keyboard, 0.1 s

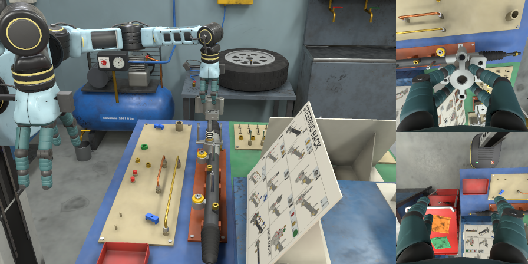R -252 346 549, 0 100 0, 6 0 100, 112, tips 19 -66 131, 19 66 131, -19 66 131, -19 -66 131. L 39 515 1204, 0 100 0, 15 0 99, 21, tips 20 18 129, 19 -19 130, -19 -19 130, -19 20 130. Base. Camera 757, 0 47 88, 100 0 0

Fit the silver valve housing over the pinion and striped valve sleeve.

L> f1 x15
